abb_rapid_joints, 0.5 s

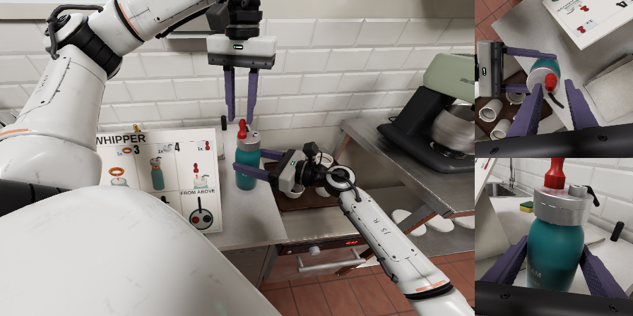R joints 55 -5 -64 66 -70 44 -65, 433 303 1020, -15 97 -21, 99 16 -1, 78. L joints 124 57 -95 98 -68 110 -111, 419 311 1168, 0 1 -100, -43 90 0, 36. Torso joints 389. Base. Head 43 41. Camera 132 57 1366, 55 51 -66, 68 -73 0
T_ROB_R: MoveAbsJ [55.5,-5.1,-63.8,65.6,-70.1,44.4,-64.7], vmax, fine, tool0;
T_ROB_R: g_MoveTo 77.5;
T_ROB_L: MoveAbsJ [123.7,57.0,-95.0,97.9,-68.2,110.4,-110.9], vmax, fine, tool0;
T_ROB_L: g_MoveTo 36.3;
Set_torso [389.3];
Set_base [0.0,0.0,0.0];
Set_head [42.7,41.4];

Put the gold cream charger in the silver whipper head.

T_ROB_R: MoveAbsJ [55.4,-5.2,-63.9,65.5,-70.1,44.4,-64.7], vmax, fine, tool0;
T_ROB_R: g_MoveTo 66.9;
T_ROB_L: MoveAbsJ [143.5,58.2,-120.5,92.9,-68.3,111.8,-74.2], vmax, fine, tool0;
T_ROB_L: g_MoveTo 40.3;
Set_torso [390.2];
